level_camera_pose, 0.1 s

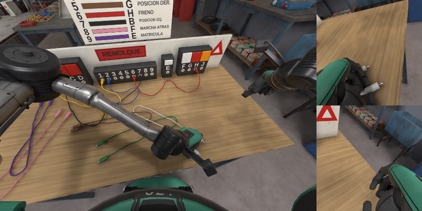R 343 314 311, -17 97 20, 76 0 65, 13, tips 17 27 107, 17 66 108, 7 44 74, -10 40 66, -21 39 59. L 136 456 133, 19 97 -17, -67 0 -74, 4, tips 18 -32 106, 19 -59 108, 6 -44 74, -10 -40 66, -22 -39 59. Base. Head 0 46. Camera 452, 0 79 61, 100 0 0
R586579328483597520576500565013t500500500i500500500m500500500r500500500l500500500 L534614283519597483433500426004t500500500i500500500m500500500r500500500l500500500 B500500500 E500500

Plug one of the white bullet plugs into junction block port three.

L534613283519597483433500426000t500497500i500502500
